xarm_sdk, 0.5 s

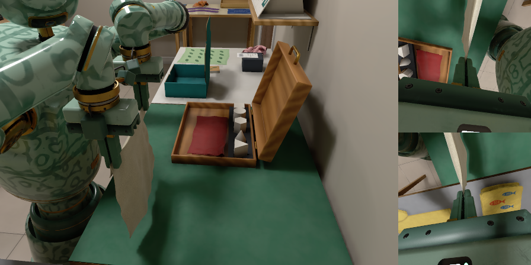R 369 -272 1031, 0 -2 -100, 100 0 0, 2. L 366 -49 1029, 0 0 -100, -100 1 0, 2. Base. Camera 571 -647 1360, -9 82 -56, 100 10 -1
right.set_servo_cartesian([369.2, -271.8, 1031.1, -180.0, 1.1, 89.8])
right.set_gripper_position(18)
left.set_servo_cartesian([365.5, -49.0, 1028.7, 179.8, 0.0, -90.4])
left.set_gripper_position(18)
base.move(0.0, 0.0, 0.0)

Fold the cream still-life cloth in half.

right.set_servo_cartesian([369.2, -271.9, 1031.0, -180.0, 1.1, 89.9])
right.set_gripper_position(5)
left.set_servo_cartesian([365.6, -48.9, 1028.6, 179.9, 0.1, -90.5])
left.set_gripper_position(0)
base.move(0.0, -0.1, 0.0)
